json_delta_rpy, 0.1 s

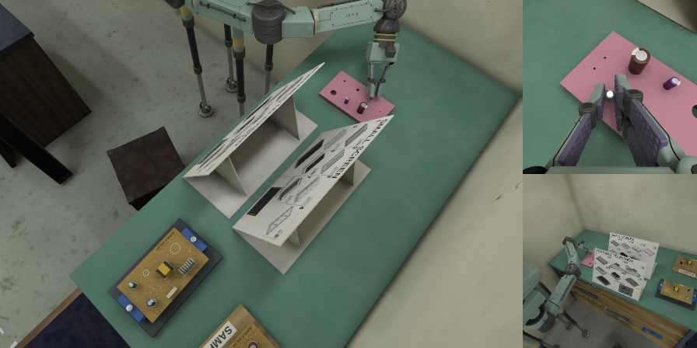R 104 712 51, 55 38 -74, 57 -82 0, 11. Base. Camera 877 794 925, -33 -21 -92, -60 80 3

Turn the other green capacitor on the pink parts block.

{"arm": {"position": {"x": -0.3, "y": 0.1, "z": -0.4}, "rotation": {"roll": 0.0, "pitch": 0.1, "yaw": -3.2}, "grip": 0.00}}
